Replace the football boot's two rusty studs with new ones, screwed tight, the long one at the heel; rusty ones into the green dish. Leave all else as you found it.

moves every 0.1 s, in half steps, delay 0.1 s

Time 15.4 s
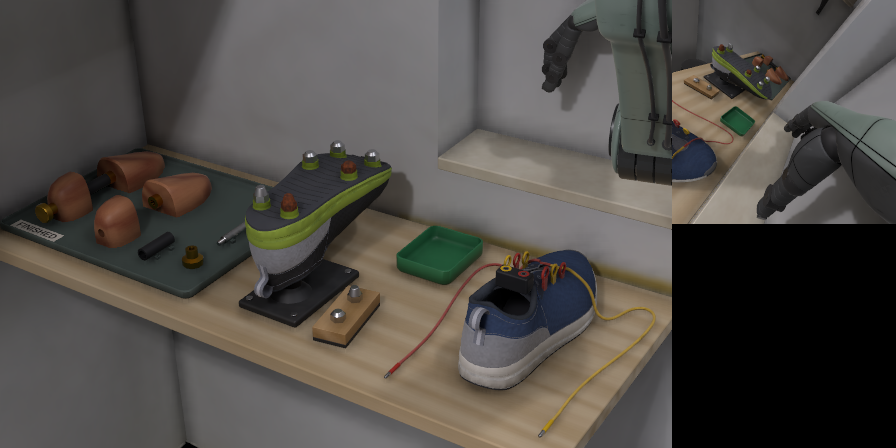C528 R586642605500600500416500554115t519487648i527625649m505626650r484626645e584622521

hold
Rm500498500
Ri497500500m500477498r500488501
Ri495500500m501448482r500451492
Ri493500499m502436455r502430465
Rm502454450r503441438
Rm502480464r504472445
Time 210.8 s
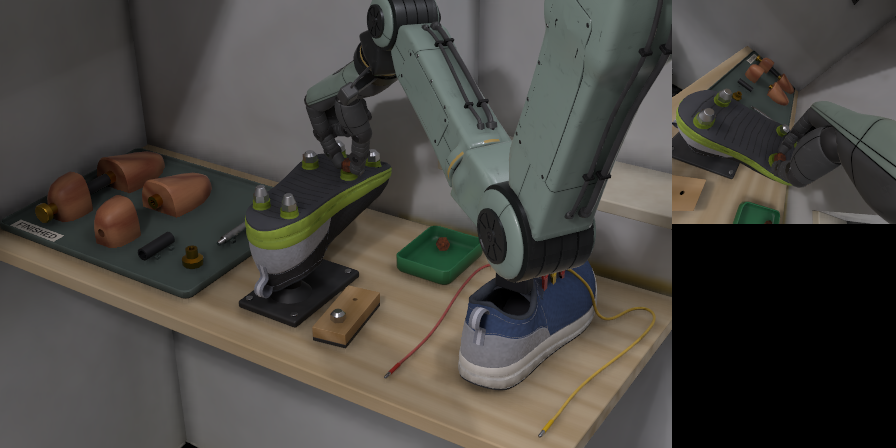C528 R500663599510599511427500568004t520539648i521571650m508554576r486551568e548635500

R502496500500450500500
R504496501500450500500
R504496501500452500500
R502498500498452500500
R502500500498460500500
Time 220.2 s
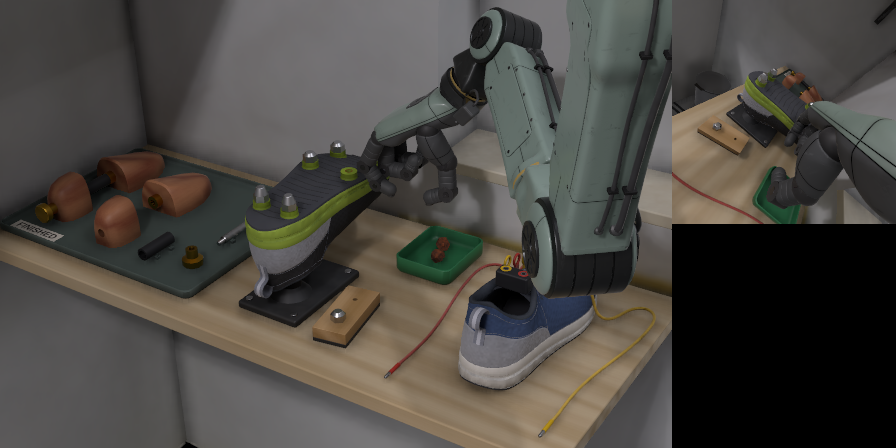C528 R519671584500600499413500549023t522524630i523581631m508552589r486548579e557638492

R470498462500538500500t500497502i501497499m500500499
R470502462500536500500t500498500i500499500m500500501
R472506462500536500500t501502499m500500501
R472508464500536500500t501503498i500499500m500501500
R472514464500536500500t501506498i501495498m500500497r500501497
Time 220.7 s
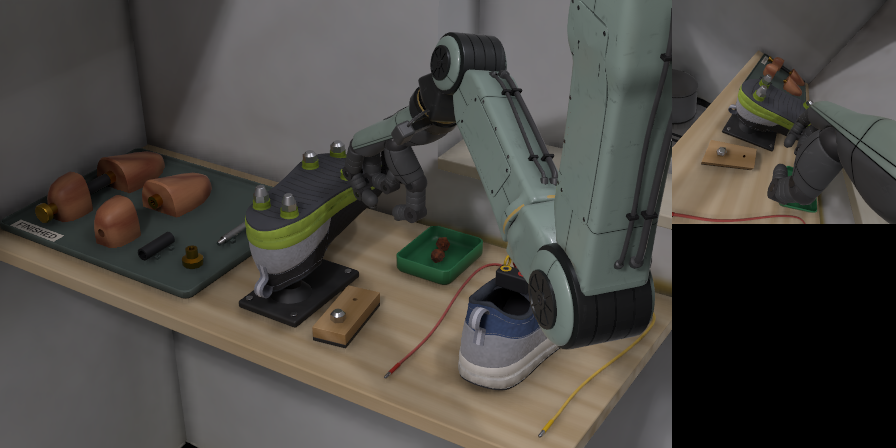C528 R511671573500600499436501577018t522528629i523579630m508552590r486548579e557641476

R472520464500536500500t500502500i500501500m500501500r500500501
R475524467500534500500m500500501r500500501
R477528470500532500500
R480532472502530500500
R483538477502528500500
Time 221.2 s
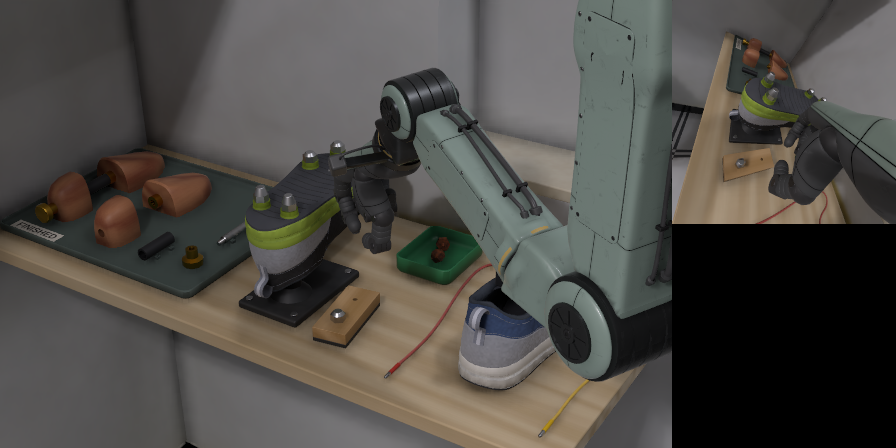C528 R504676564500600499465501594015t523533629i523580630m508553589r487548580e560641466

R486542482500526500500
R489544487500524500500
R494540492500520500500
R497534495500514500500
R499524498500510502500
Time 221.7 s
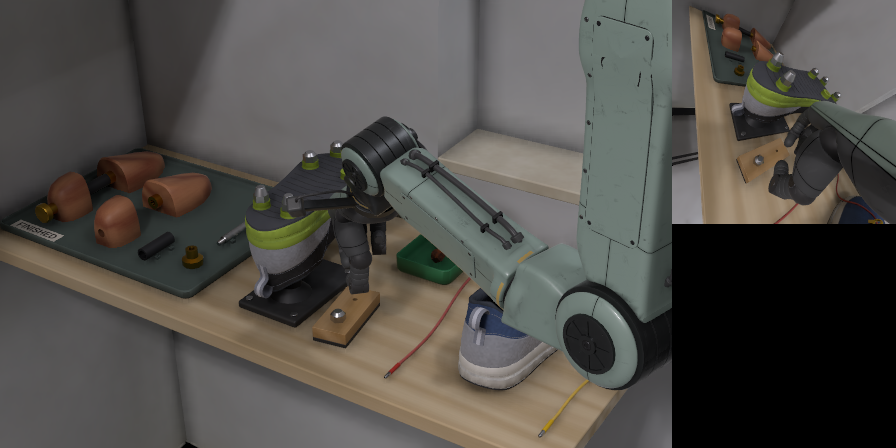C528 R501688560500600500488500599015t523532629i523580630m508553589r486548580e562641464

R499516498
R500506498500502500500
R500502500
R500500500
hold
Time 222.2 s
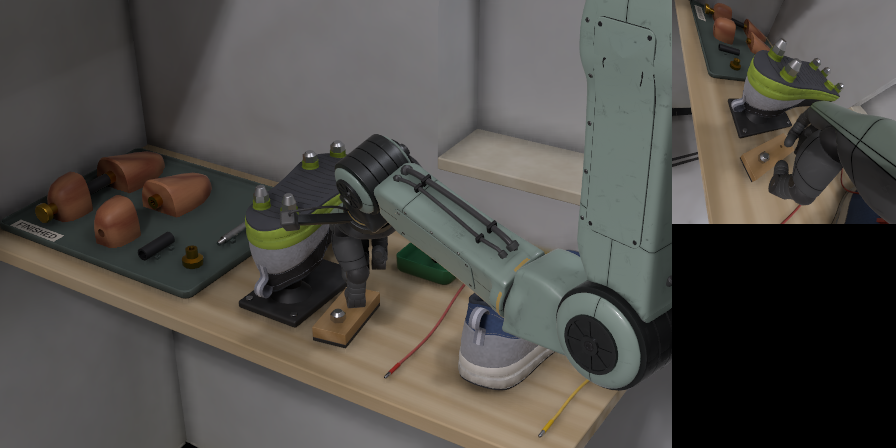C528 R500691559500600500493500600015t523532629i523580630m508553589r486548580e562641464

hold
R494508499
R486516499
R480530499500502500500
R478540499
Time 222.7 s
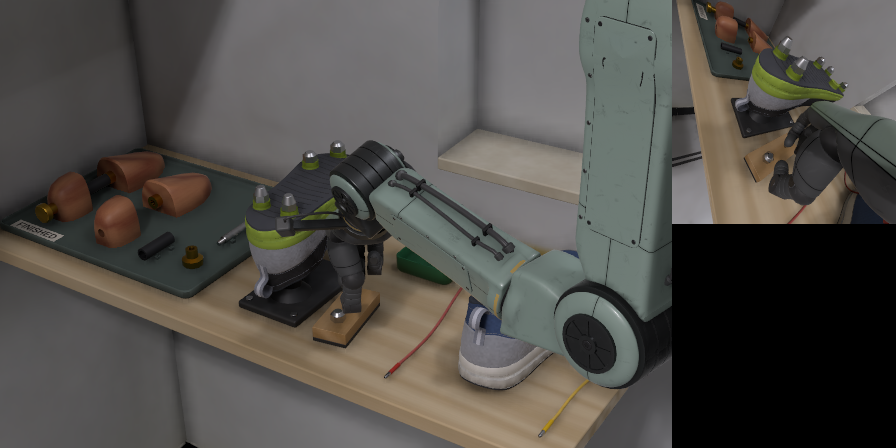C528 R499694559500600500493500600015t523532629i523580630m508553589r486548580e562641464

R486536499
R496526501500500500500
R500516500
R500510500
hold
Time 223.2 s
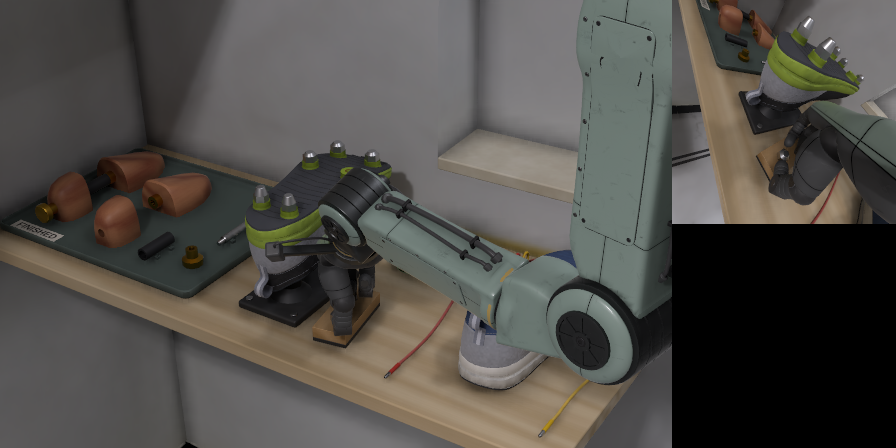C528 R496702559500600499494501600015t523532629i523580630m508553589r486548580e561641466

R500502500
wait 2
Rt500504500i500497501
Rt499505500i500496501
Rt500505500i501495500
Ri501495500
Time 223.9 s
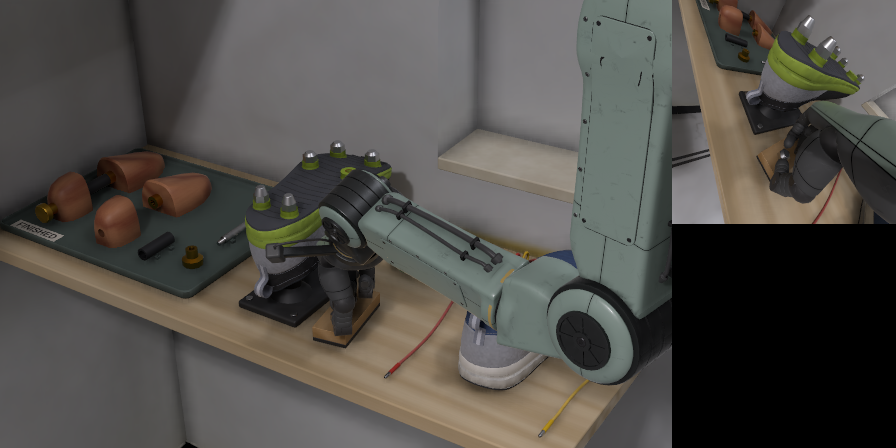C528 R496702559500600500494500600010t522536629i523577631m508553589r486548580e561641466

Ri500495500
Rt500496500i500496501
Rt500497500i499500500
Rt500501499i500499499m500500499r500500499
Rt501506498i501497498m500500496r500500497
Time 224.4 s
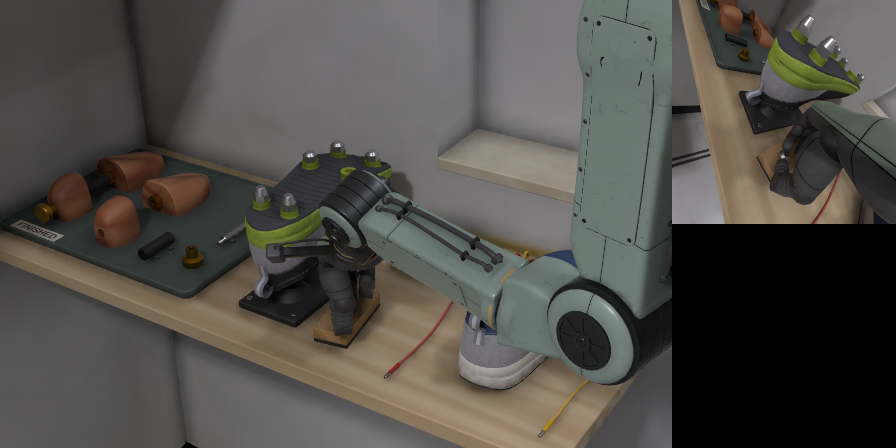C528 R496702559500600500494500600008t522535629i524572630m508553589r486548580e561641466

Rt501507498i501495498r500500496
Rm500500496
Rm500500496r500500497
Rt500505498i501495498m500500496r500500497
Rm500500496r500500497
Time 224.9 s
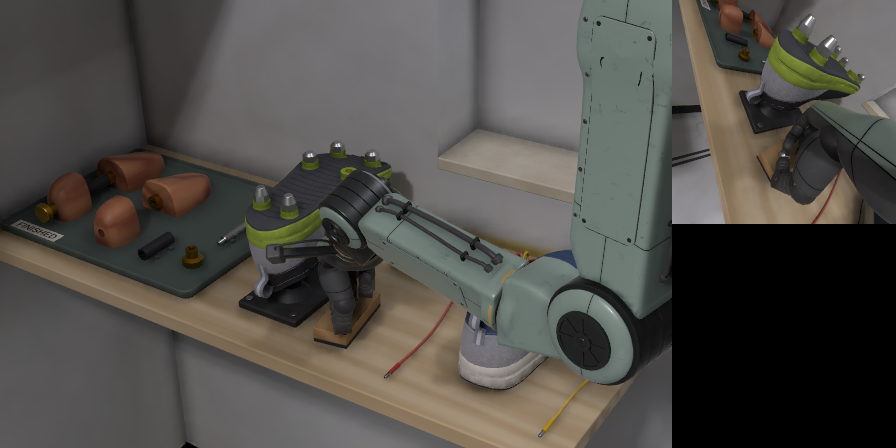C528 R496702559500600500494500600005t523538628i524571630m508553583r487548575e561641466

Ri501494498m500500496r500501497
R500498500r500501497
R500494500m500500497r500501497
R500488500
R500482500m500501497r500501497
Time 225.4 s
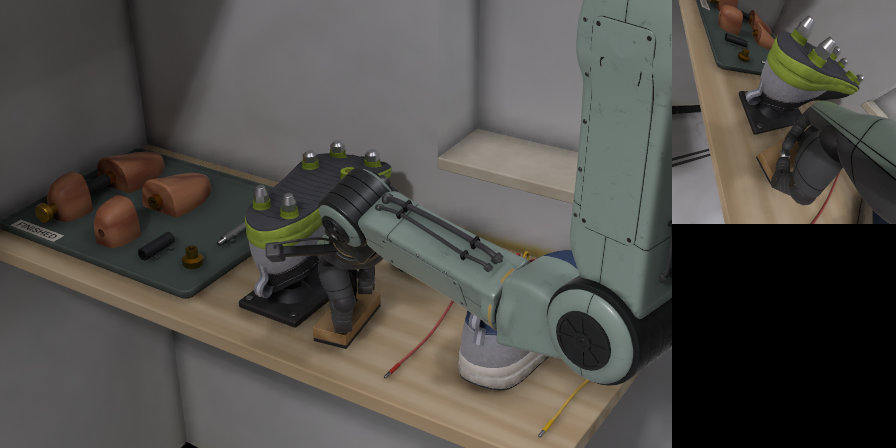C528 R496701559500600499494501600005t522538628i525571630m508553578r486550570e561642466

R500480500
R500480500
R500486500r500501499
R500494500
hold
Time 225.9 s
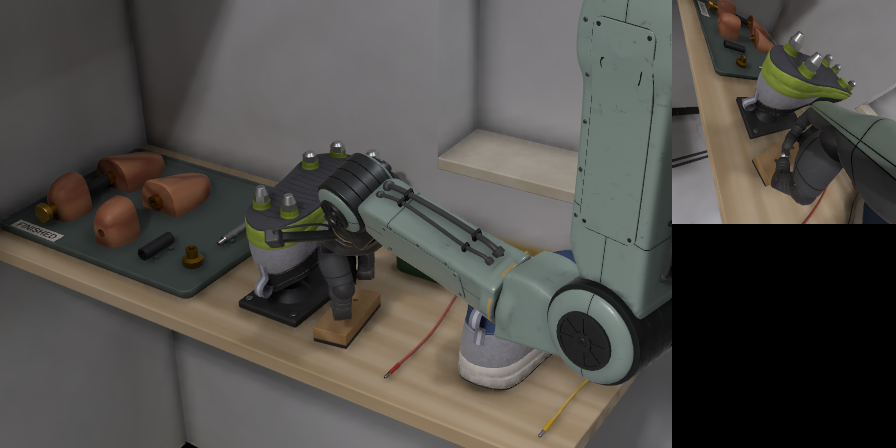C528 R496697559500600500494500600005t522538628i525571630m508554576r486551567e561641466

hold
R502490499
R507476498
R516456502
R523438508
R529426526500498500500
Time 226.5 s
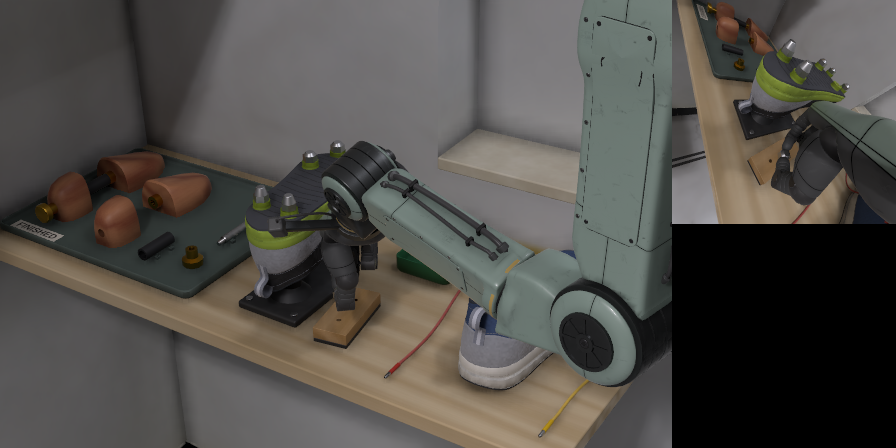C528 R498691559500600500494500600005t522538628i525571630m508554576r486551567e562641465

R528422544500494500500
R527424560498486500500
R524432570499476498500
R522440579500466500500
R516446584500462500500
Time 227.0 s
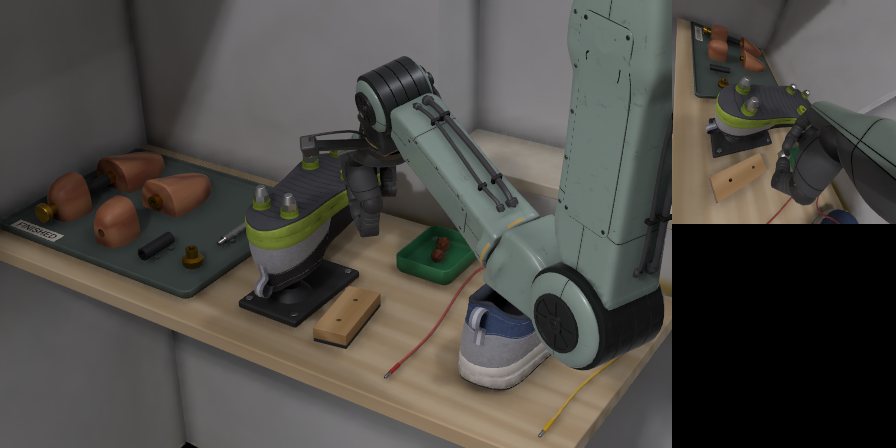C528 R505671571500600499483501599005t522538628i525571630m508554576r486551567e556641473

R511452589502460500500
R505458590502462500500
R498466584500468500500
R489474571500476500500
R484486548502486500500
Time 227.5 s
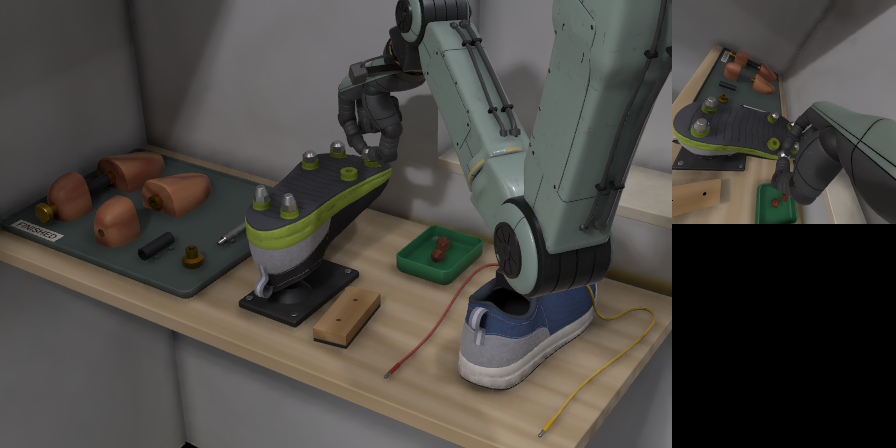C528 R508659595500600499450501587005t522538628i525571630m508554576r486551567e551636497

R486494525502494500500
R492498508
hold
R500500500500500500500
hold
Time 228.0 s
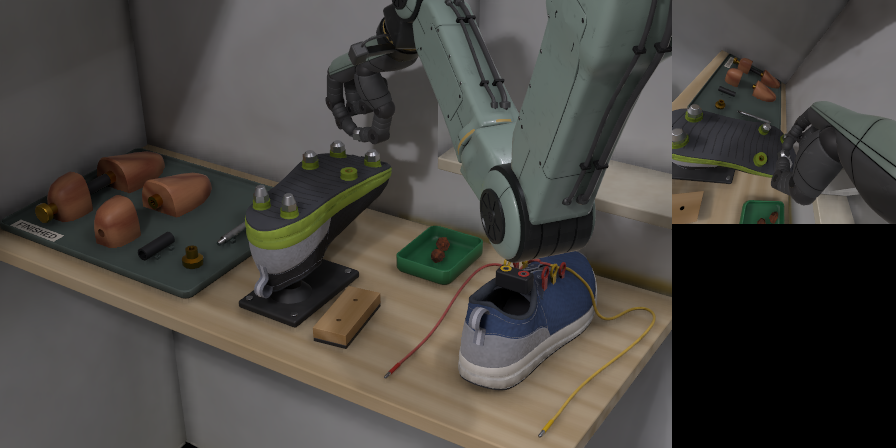C528 R505657602500600499444500583005t522538628i525571630m508554576r486551567e549633505

hold
hold
hold
R493508494
R486518488t501504499i501494497
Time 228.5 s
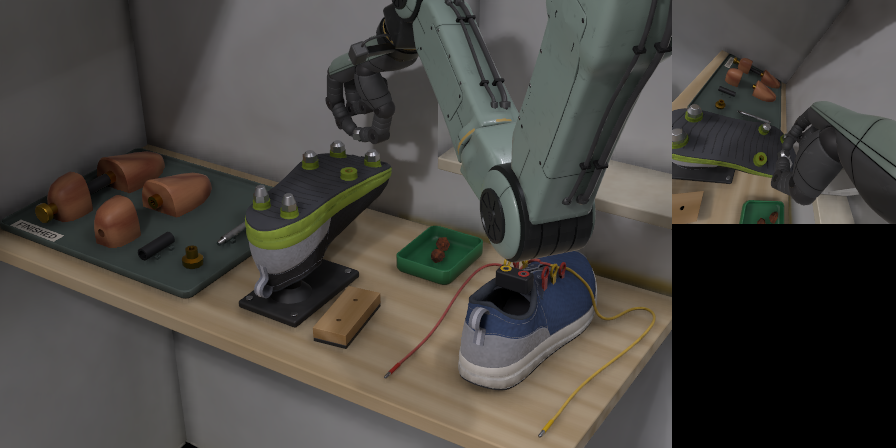C528 R505657602500600499444500583005t522538628i525571630m508554576r486551567e549633505

R483530486
R481538485
R488536489
R497526497
R500516500
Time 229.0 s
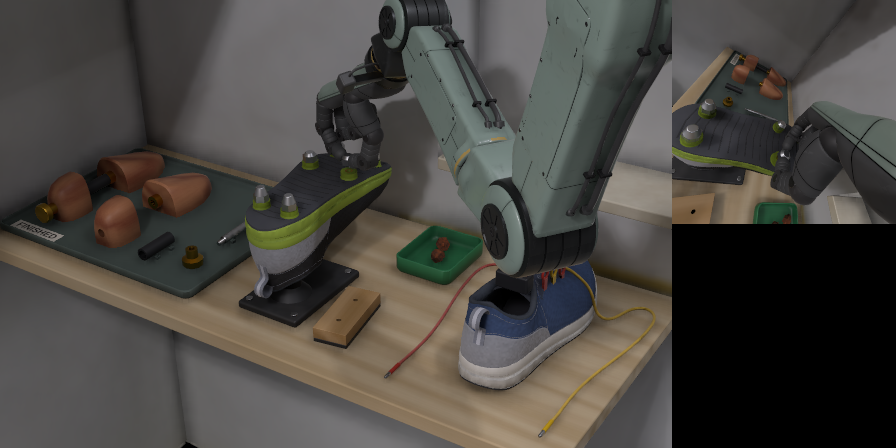C528 R501665599500600499444501583005t523538628i525570630m508554576r486551567e549635500

R500510500
R500504500500510500500
R500502498500520500500
R500502498500532500500
R500502498500540500500
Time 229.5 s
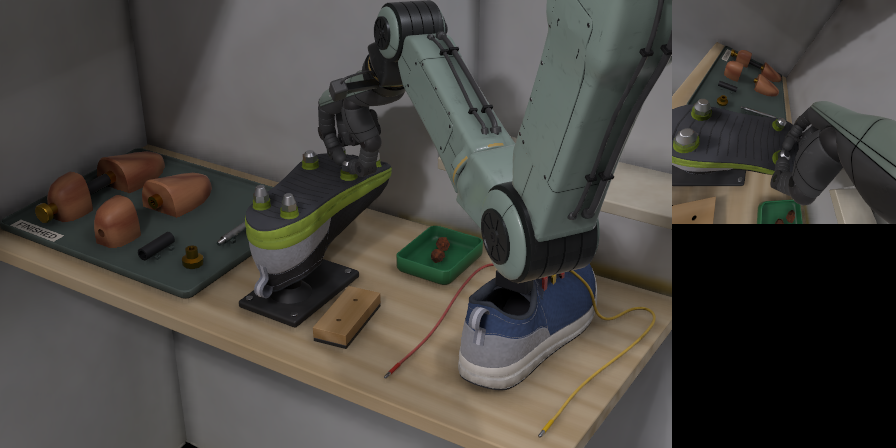C528 R501667599499600499453500588006t523538629i525570630m508554576r486551567e548635499

R500502498500544498500
R500502498500546498500
R500502498500552498500
R500502498500554500500
R500502498500548500500
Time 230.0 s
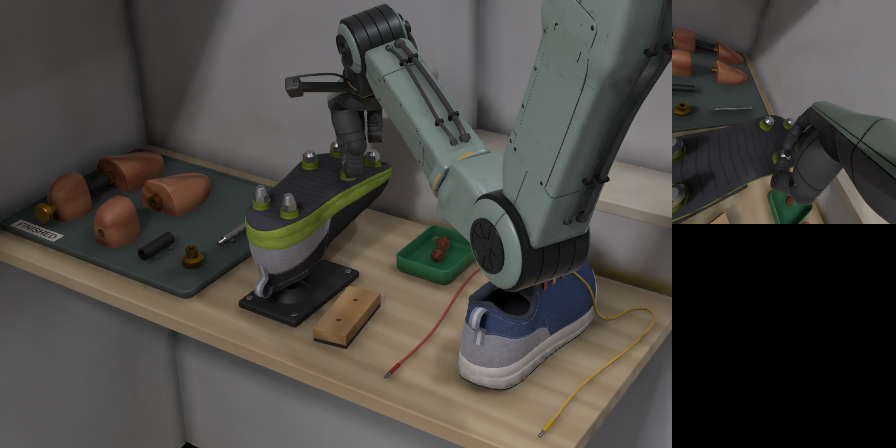C528 R501667599500600500496500600006t523537629i525570630m508554576r486551567e545636496

R499500498500538498500
R499500498500522498500
hold
hold
Rt501504499i501496498
R498502500498498500500t500501499i500498499
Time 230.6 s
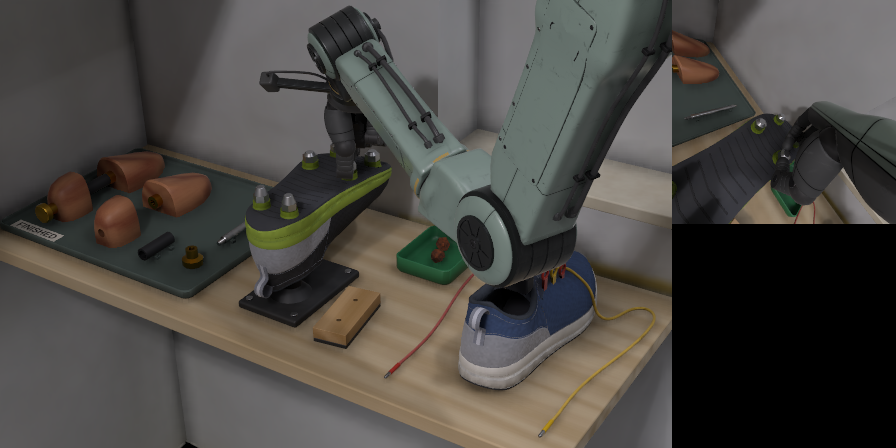C528 R501667599500600500519500598006t523538629i525570630m508554576r486551567e542635497

Rt500499500i500501500
R500500500
R500494500t500499500i500501500
R500486500500502500500t500498500i500501500
R500472500t500497500i500503500
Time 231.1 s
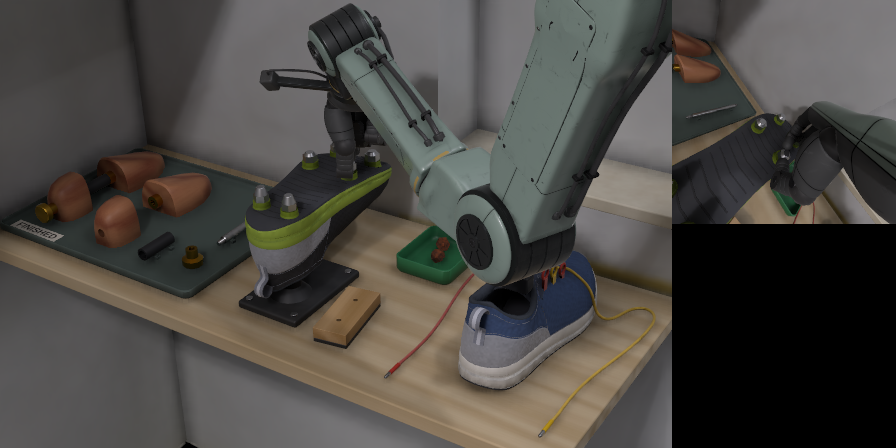C528 R501666599500600499518501598008t522536628i525572630m508554576r486551567e542635498

R500464500t500495500i499507500m500499504r500499504
R500470500t500497500i499507500m500499507r500499506
R500482500t500499500m500500507r500499507
R500490500i499502500m500500507r500499507
Rm500500507r500499506
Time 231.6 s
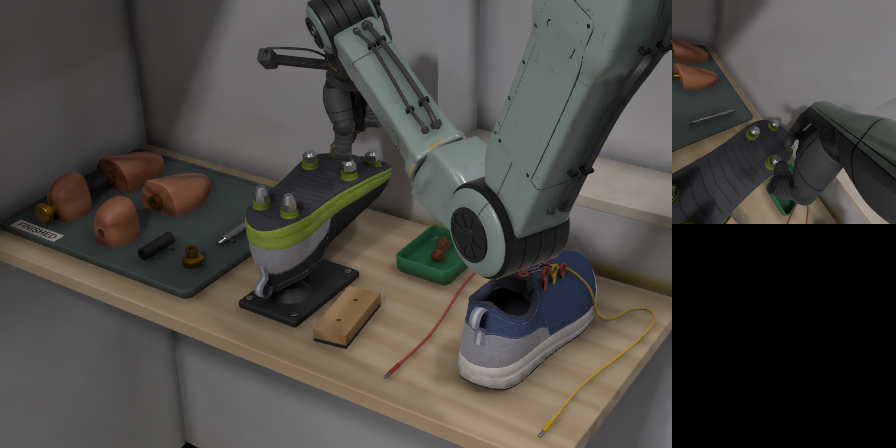C528 R501659599500600499519501598016t522532628i524580630m508553583r487550574e541634500

Rr500499505
Rm500500503
hold
Rt500497505i499505507m500500501
Rt500486516i497518517
Rt502473520i497534518
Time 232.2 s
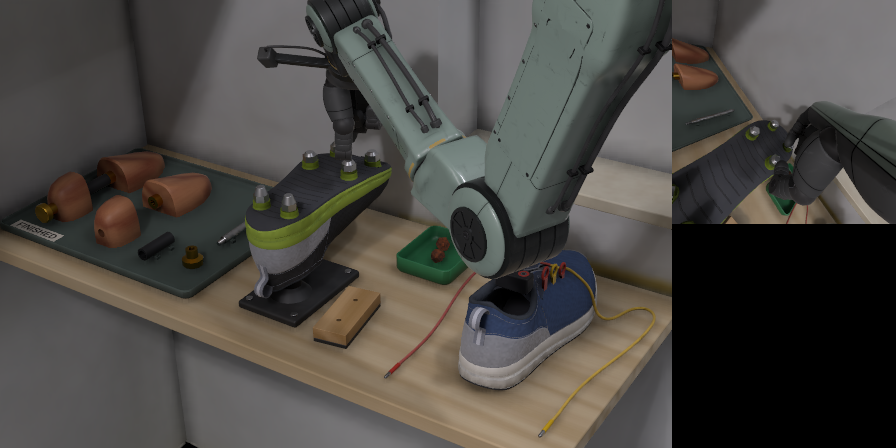C528 R501659599500600499519501598017t522532630i523582632m508553589r487549580e541634500

Rt499465514i499533510
Rt498470504i500524501
Rt496483499
Rt498492498i500504499
hold
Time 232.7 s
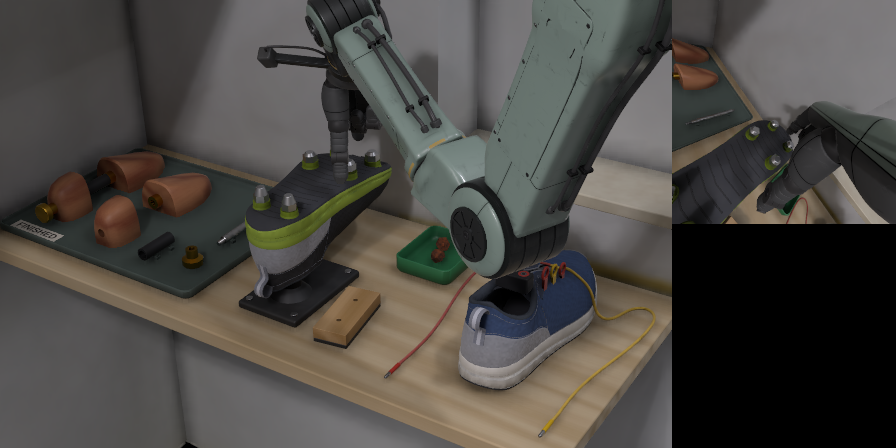C528 R501659599500600499519501598079t521490649i520624649m508553589r487549580e541634500

Rt500502500i500499500
R500500500500494500500t500506501i500497501
R500498500500486500500t500509501i500495501
R500496500500474498500t499510500i499493500
R498496500500464498500t499511500i499491500
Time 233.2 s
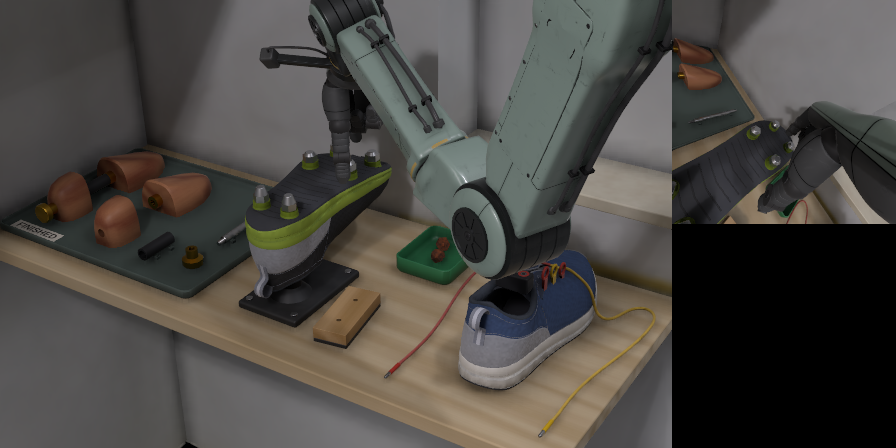C528 R501659599500600499514501599073t520494649i520619650m508553589r487549580e541634500

R498496500500460498500t500511500i500490499
R498496500500458498500t500511500i500490500
R500496500500458498500t500511500i500490500
R500496500500458498500t500511500i500490500
R500496500500458498500t500510500i500490500
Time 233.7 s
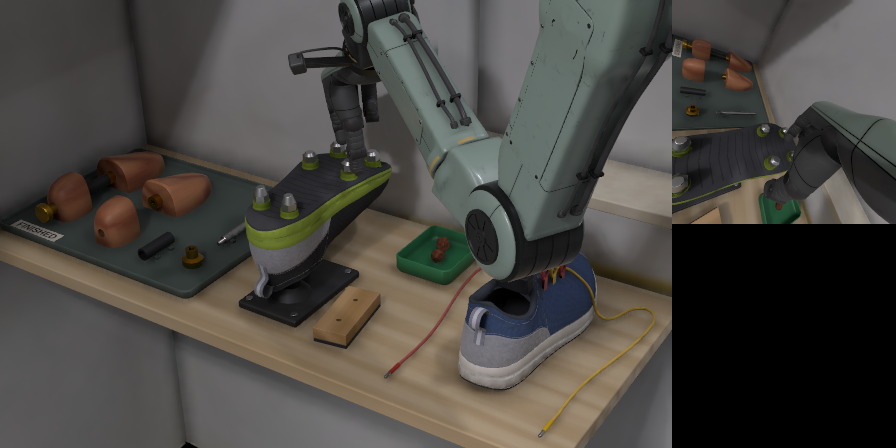C528 R501658599503600500476501597048t519511649i519603650m508553589r487549580e545635499

R498496500502458499500t500510500i500489500
R498496500502458499500t500509500i500489500
R498496500500458498500t500509500i501489500
R498496500500458498500t500509500i500494500
R500496498500462498500t500508500i500494500
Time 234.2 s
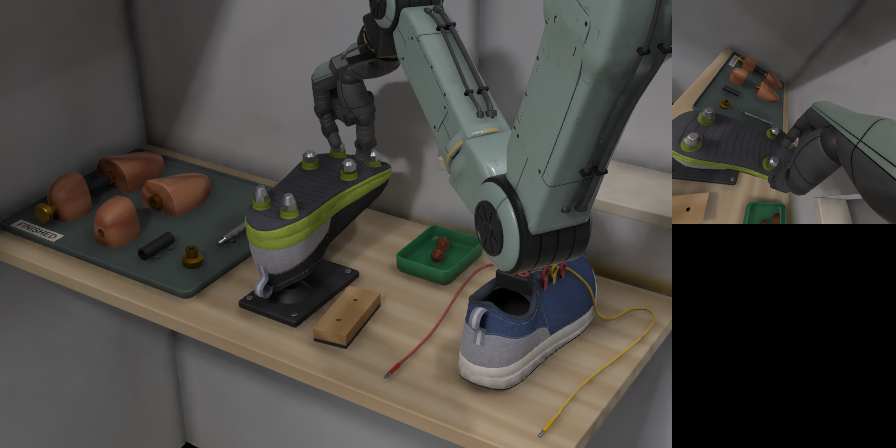C528 R500657599505600503440500580025t519526649i520586650m508553589r487549580e547634502

R500498500502472500500t500503500i500495500
R500498500502482500500i500497500
R500498498500492500500t500504499i501494499m500500499r500500499
Rt500501500i500499500m500500501r500499500
Rt500501500m500500501
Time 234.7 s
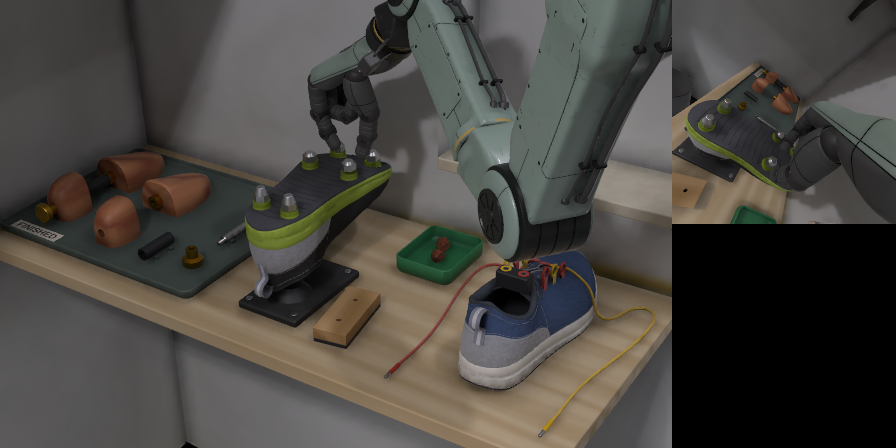C528 R500656599504600506423500563015t519532649i520579650m508553589r487549580e548633505

R500500500500498500500m500500501
hold
hold
hold
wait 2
R500510500
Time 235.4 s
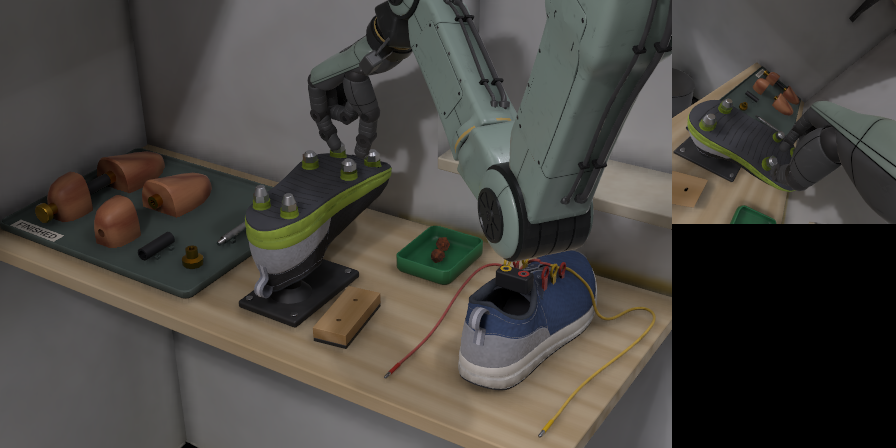C528 R500656599504600506422500563013t519533649i520579650m508552590r487548580e548633505

R500520500500502500500
R500526500
R498526500
R498520500
R500512500
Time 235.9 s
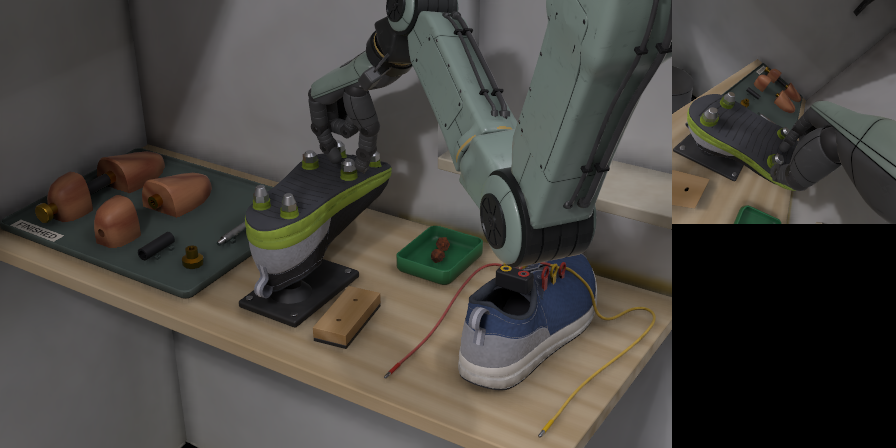C528 R500662599504600505423500563013t519533649i520579650m508552590r487548580e549634503

R500504500
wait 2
Rt500504500i500495500
R500500500500502500500t500505500i501494500
Rt500505500i501493500
Rt500505500i501494500
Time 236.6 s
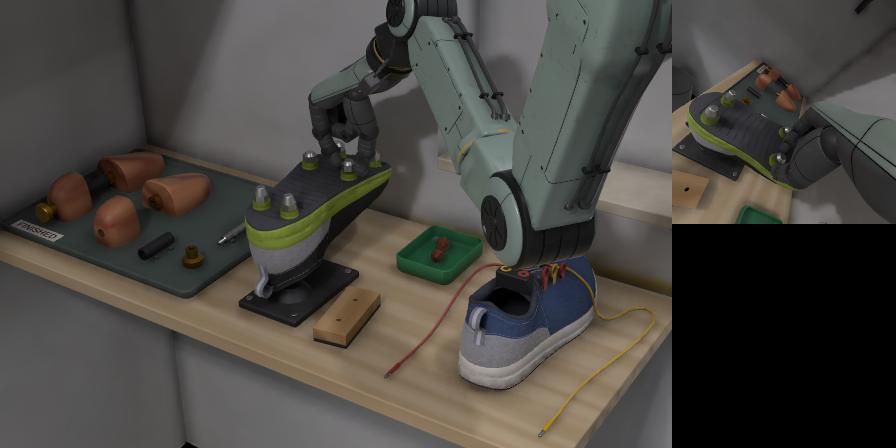C528 R500663599504600505423500564009t519536649i521575651m508552590r487548580e549634503

R500500500500502500500t500499500i501494500
R500500500498506500500t500504499i500495499m500500499
R500500500498518501500t501511497i502489496m500500497r500501497
R502500500497532503500t502519494i503483493m500499496r500500496
R502500500494550507500t502520494i503482493m500500496
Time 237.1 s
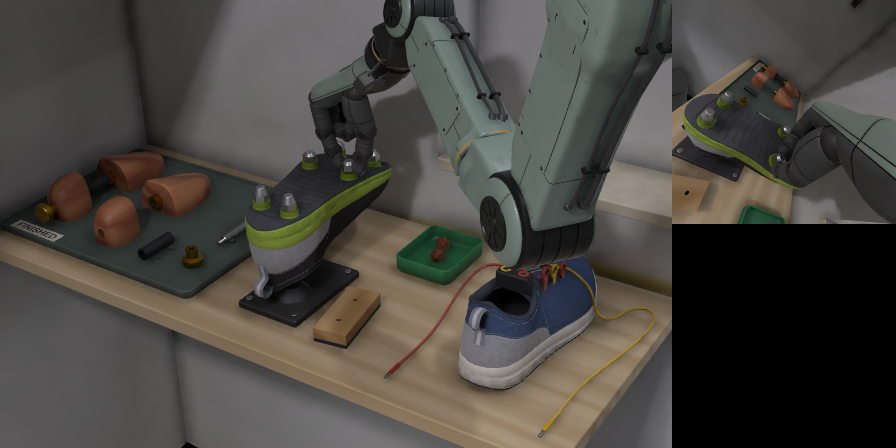C528 R500663599504600504428500569005t519538649i521571651m508553589r487548579e548634502

R502500500494564509500t503520494i503481493m500500496r500500497
R502498500496568509500m500500496r500500497
R502498499496568509500m500500496r500500497
R502500499498568510500m500500496r500501497
R502500499500568510500m500500496r500501497
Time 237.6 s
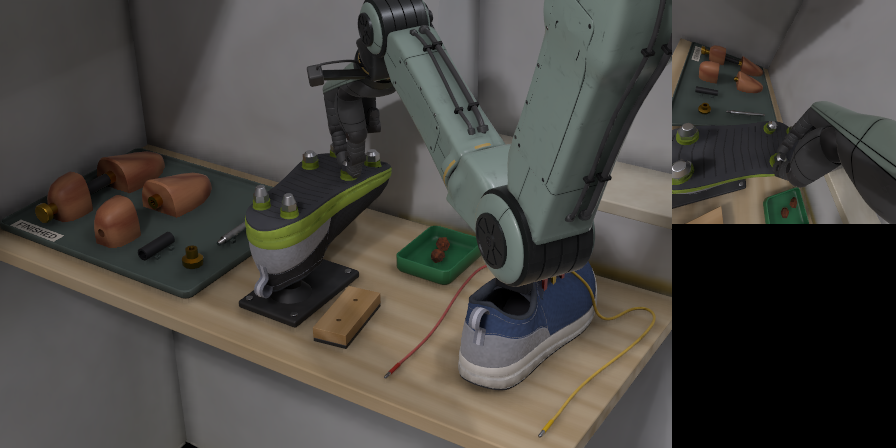C528 R501663599496600498477501597003t518540648i522571650m508552582r487548573e547636498

R500498498502570511500
R500500498502572509500t505519494m500500497r500501497
R499500498502572507500
R499498498503572505500m500501498r500501498
R499498498503572505500
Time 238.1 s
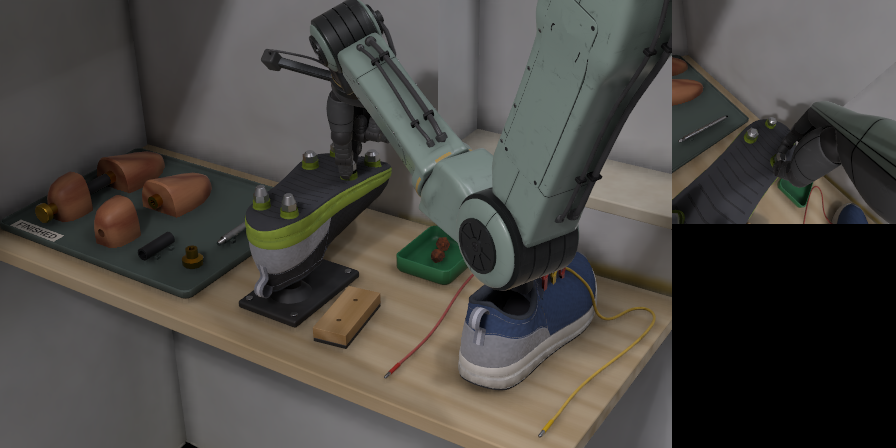C528 R501663599488599505542501591003t518540648i522571650m508553577r487550569e542635497

R497498497503576503500t505519494m500501499r500502499
R494498499502580500500
R494498499500572500500
R496498501500556500500
R496498501498534500500
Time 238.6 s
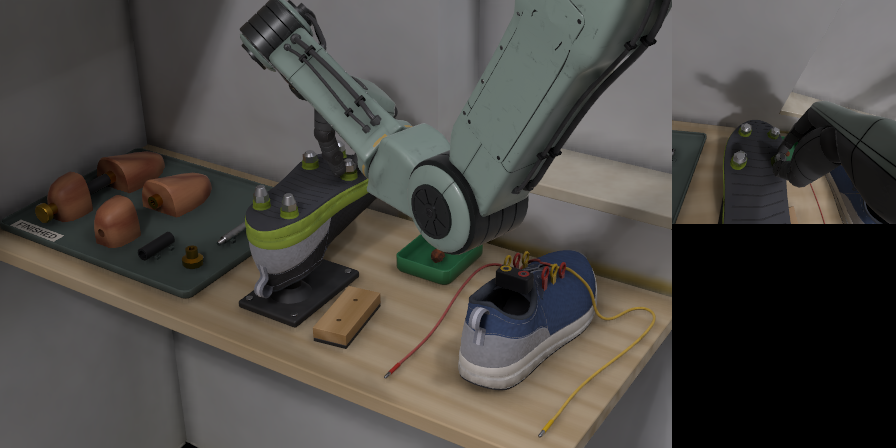C528 R501663598493598516591500542004t518540648i522571650m508554576r486552568e530628506

R498498501498514500500
hold
Rt507519494
Rt506517495i502482494
Rt503508498i501492498
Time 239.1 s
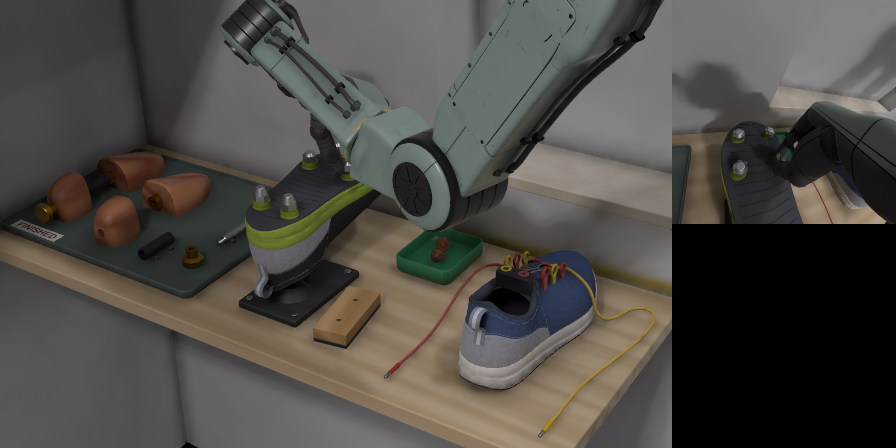C528 R501663598496599516596500527004t518540648i522571650m508554576r486552568e526625510

R498498501500496502500t499500500i501500500
R500498502500484502500t499499500i501500500
R500498502500468500500i500500499
R502500500500446500500t500499500
R502498500498428500500t500498500i500501500
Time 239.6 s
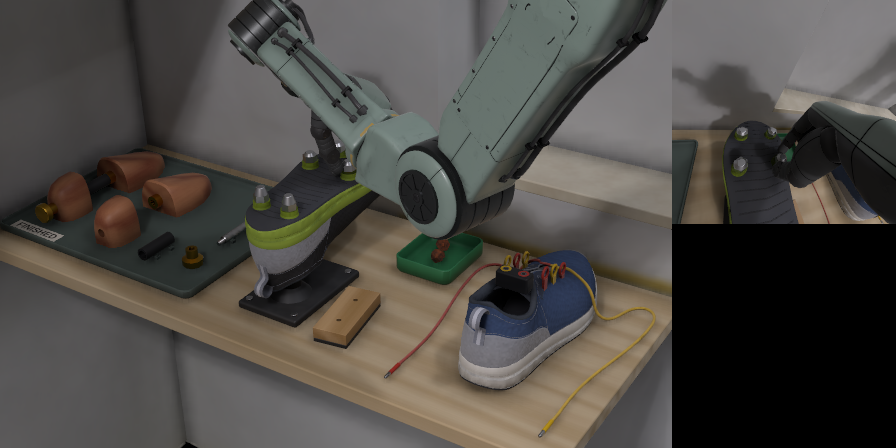C528 R501663598493599515592500538007t518538649i522573651m508554576r486552568e528627508

R502498500498422500500t500494500i499506500m500500502r500499502
R501498502499422498500t501494499i499506499r500498506
R501500502497424495500t502496500m500499508r500499506
R500500502497428495500t501500500i499501500m500499505r500499507
R500500502498430493500m500499508r500499506
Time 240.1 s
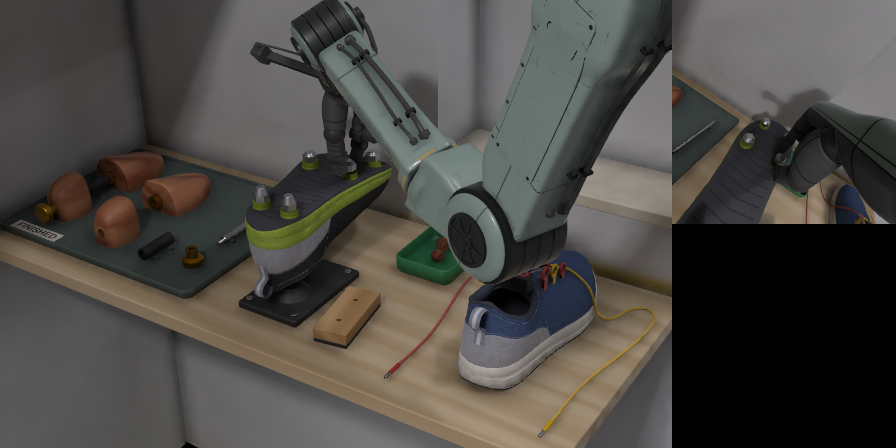C528 R501662599488599505545501589016t519532648i521580650m508553579r487550573e541635498

R500500502498430491500m500500506r500498505
R498502501500432492500t500501500m500500506
R498502501502432490500i500499500
R498500500502432490500r500500501
R498500500502432490500
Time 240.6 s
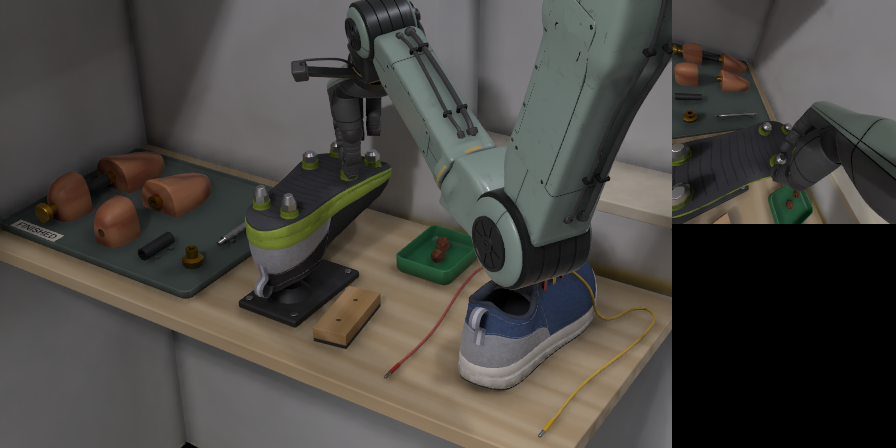C528 R500662599496600499481500598014t519533649i520579650m508552589r487548579e546636497

R498500500504432491500
R499500498506432491500
R500500498508432494500
R500500498508430494500
R500500498508428494500
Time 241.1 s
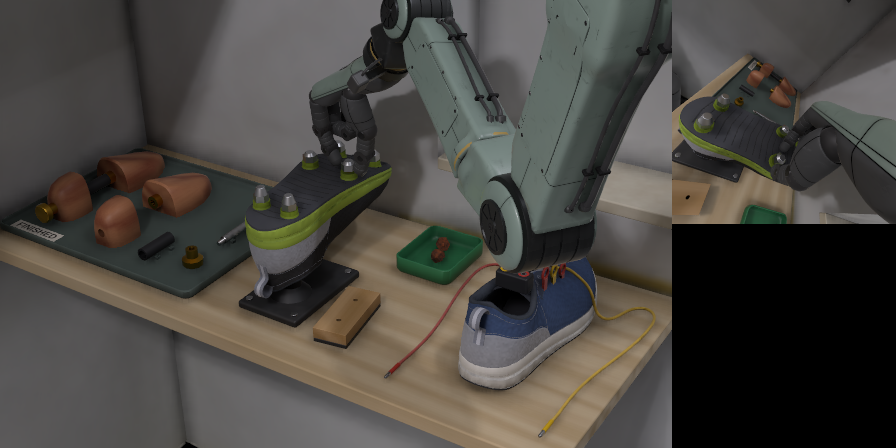C528 R500662599504600505425500566013t519534649i520579650m508552589r487548580e549634502

R500500498507426498500
R500502498506424499500
R502502499506420499500
R504502499506418499500
R504502501502430500500
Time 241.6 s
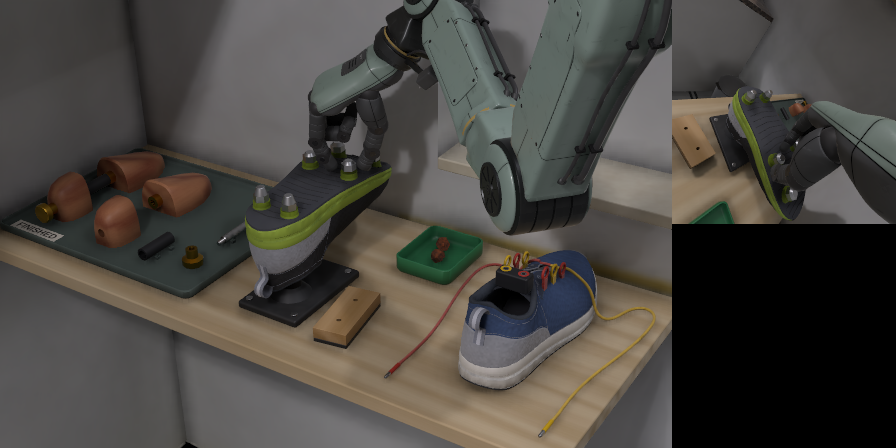C528 R500662598500599515400500500013t519534649i520579650m508552589r487548580e549629514

R502502500500446500500
R500500500500466500500
hold
hold
hold
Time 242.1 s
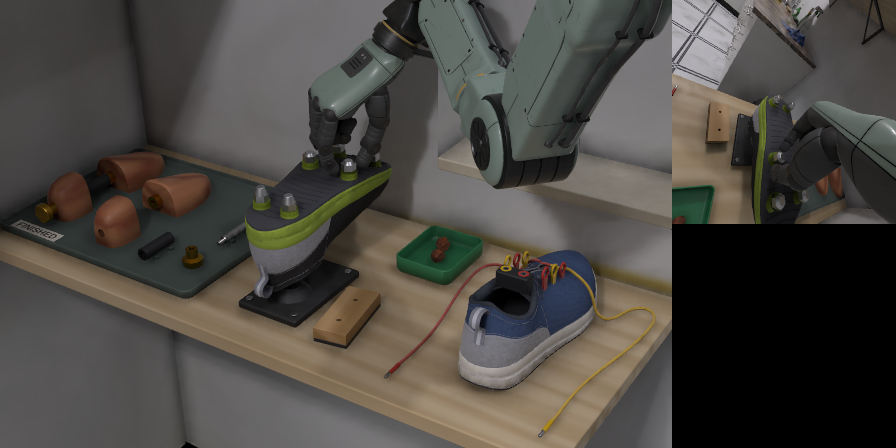C528 R500663599492598516409499459013t519534649i520579650m508552589r487548580e548623524

Ri500498500
R500500500500502500500t500504500i501494500
Ri501494500
R500500500500502500500t500504500i501493500
Rt500504500i500494500
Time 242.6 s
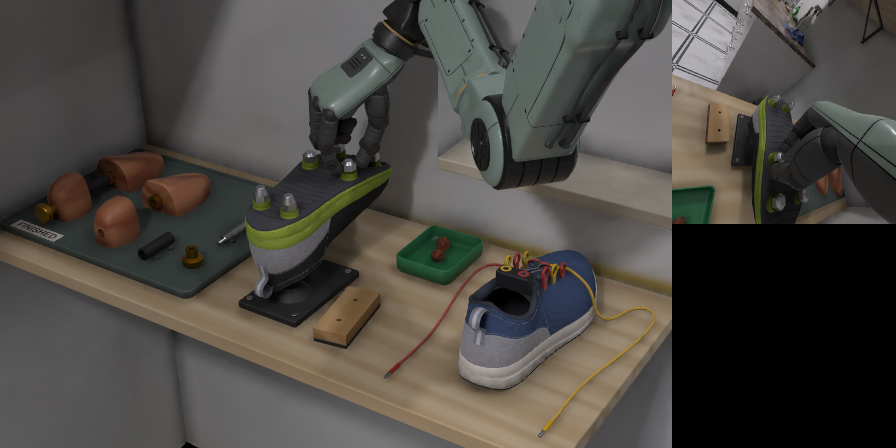C528 R500663599493598516409500459008t519536649i521574651m508552589r487548580e548623524

R500500500498506500500t500504500i500499499
R500500500498520500500t501503499i501494498
R500502500500538500500t501510497i502487496m500500497r500500497
R498500500498560500500t502516495i503481494m500499496r500500496
R498500500496576499500t502518494i503480493
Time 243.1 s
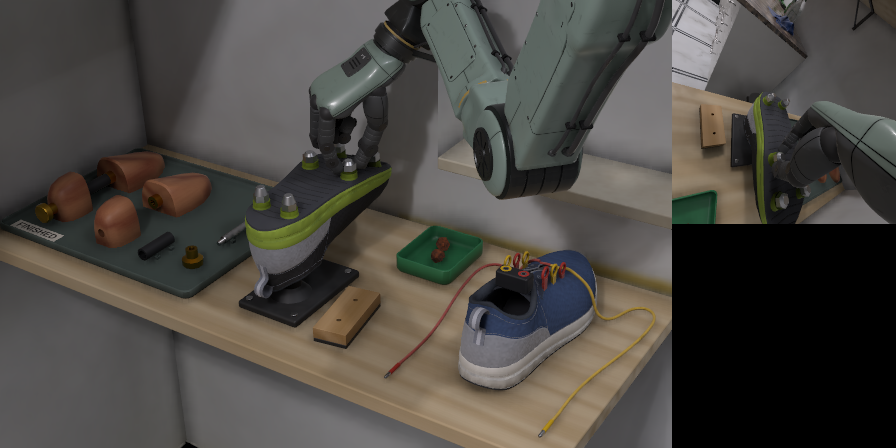C528 R500663599495599516403499474004t519539648i521571650m508552589r487548579e549625520

R500500500494578499500t503518494i504480493m500500496r500500497
R500500500494578501500m500500496r500500497
R500500502493576502500m500500496r500500497
R500500500493574504500m500500496r500501497
R500500500493572504500t504518494m500500496r500501497
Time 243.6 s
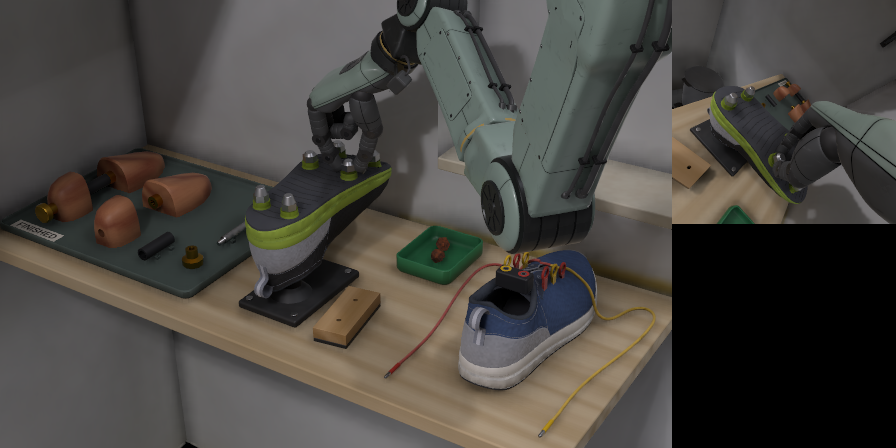C528 R500663599504600509411500545003t518539648i523570651m508552582r487549574e549633506

R500500500492570506500
R502500499492568508500t505518494m500501497r500501497
R502498499494568509500
R500500498496568509500
R500500498498568510500t506518494m500501499r500501498
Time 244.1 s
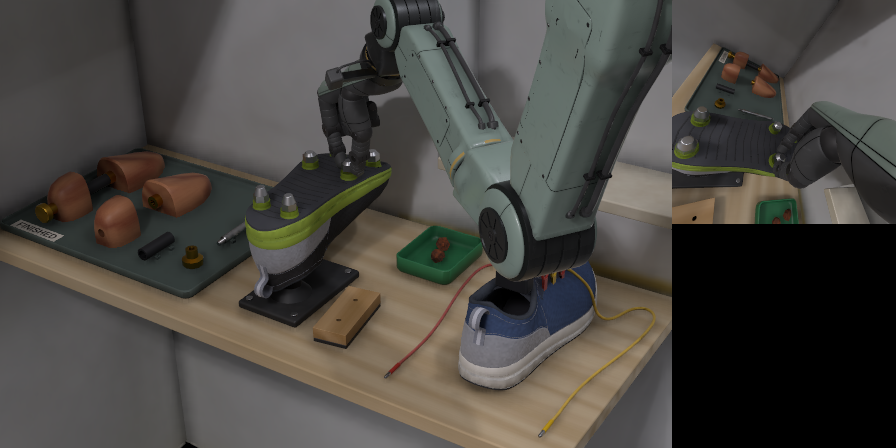C528 R501663599499600499457500591003t518539648i523570651m508553577r487550569e548635499

R501498496498568510500
R501498496498568510500
R499500498500568508500
R497498497502570507500
R497498495502572507500
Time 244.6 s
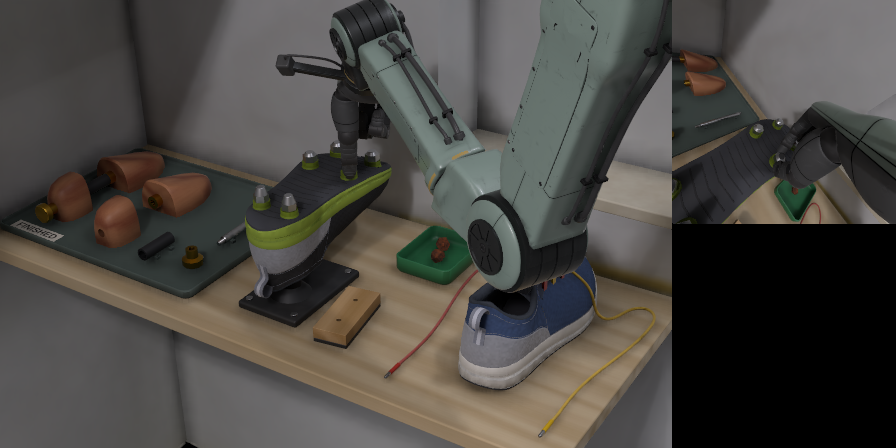C528 R501663599489599502521501598004t518539648i523570651m508554576r486551567e544636496

R497500497503574505500t507519495
R495498497503576505500
R494498499501578502500
R494498501500578500500
R494498501500566498500
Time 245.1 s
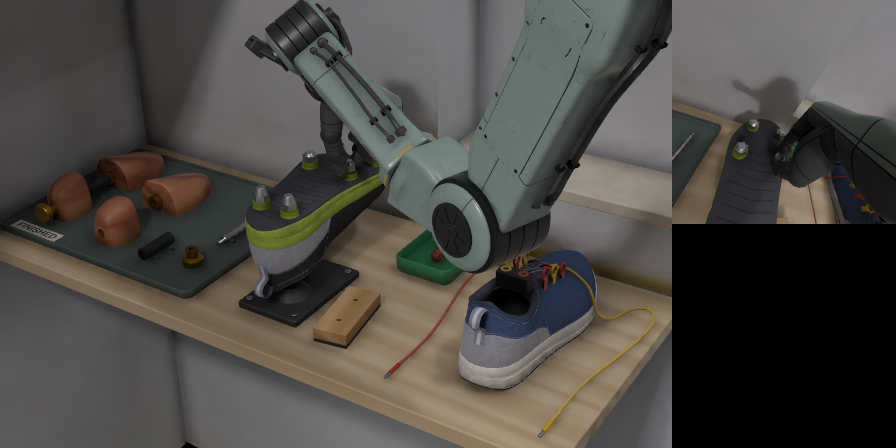C528 R501663598489599513579501561004t518539648i523570651m508554576r486551567e534632502

R493498502500548498500
R495498503500526500500t508519494
hold
hold
Rt506514496i500485495
